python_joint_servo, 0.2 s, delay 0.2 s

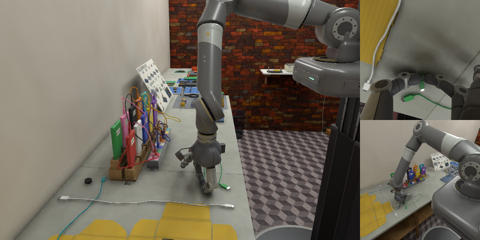R joints 13 70 37 110 105 -44 -11, 501 144 804, 2 -6 -100, 31 -95 7, 5, tips 0 -10 158, 30 125 157, 0 18 160, -30 125 157. Torso joints 911. Base. Camera 583 951 1338, 0 -94 -34, -100 1 -1
arm.servo_j([0.223, 1.219, 0.645, 1.920, 1.840, -0.773, -0.193])
arm.gripper.move(0.005)
arm.move_thumb(0.000, -0.010, 0.158)
arm.move_index(0.030, 0.125, 0.157)
arm.move_middle(0.000, 0.018, 0.160)
arm.move_ring(-0.030, 0.125, 0.157)
torso.move(0.911)
base.move(0.000, 0.000, 0.000)

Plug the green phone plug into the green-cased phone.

arm.servo_j([0.223, 1.223, 0.642, 1.916, 1.839, -0.774, -0.196])
arm.gripper.move(0.000)
arm.move_thumb(0.000, 0.000, 0.150)
arm.move_index(0.030, 0.118, 0.163)
arm.move_middle(0.000, -0.001, 0.149)
arm.move_ring(-0.030, 0.118, 0.163)
